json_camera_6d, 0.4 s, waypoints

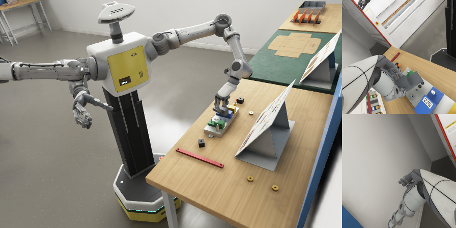R -263 -3 929, 87 43 -24, -43 41 -80, 104, tips 9 -10 133, 25 112 135, 7 113 135, -11 113 131. L 285 -35 1393, 11 81 58, 79 -42 45, 27, tips 15 -28 134, 26 -71 136, 7 -71 135, -11 -47 60. Base. Camera 935, -11 -81 -57
{"right": {"position": [-0.263, -0.003, 0.929], "rotation": [0.245, -0.801, -0.545, -0.431, 0.414, -0.802], "gripper": 0.104, "thumb": [0.009, -0.010, 0.133], "index": [0.025, 0.112, 0.135], "middle": [0.007, 0.113, 0.135], "ring": [-0.011, 0.113, 0.131]}, "left": {"position": [0.285, -0.035, 1.393], "rotation": [-0.606, -0.406, 0.685, 0.788, -0.422, 0.447], "gripper": 0.027, "thumb": [0.015, -0.028, 0.134], "index": [0.026, -0.071, 0.136], "middle": [0.007, -0.071, 0.135], "ring": [-0.011, -0.047, 0.060]}, "base": [0.000, 0.000, 0.000]}

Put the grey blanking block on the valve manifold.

{"right": {"position": [-0.264, -0.003, 0.929], "rotation": [0.245, -0.802, -0.545, -0.431, 0.413, -0.802], "gripper": 0.104, "thumb": [0.009, -0.010, 0.133], "index": [0.025, 0.112, 0.135], "middle": [0.007, 0.113, 0.135], "ring": [-0.011, 0.113, 0.131]}, "left": {"position": [0.294, -0.022, 1.415], "rotation": [-0.799, -0.273, 0.535, 0.591, -0.514, 0.621], "gripper": 0.012, "thumb": [0.013, -0.050, 0.127], "index": [0.024, -0.060, 0.132], "middle": [0.007, -0.061, 0.131], "ring": [-0.011, -0.047, 0.060]}, "base": [0.000, 0.000, 0.000]}
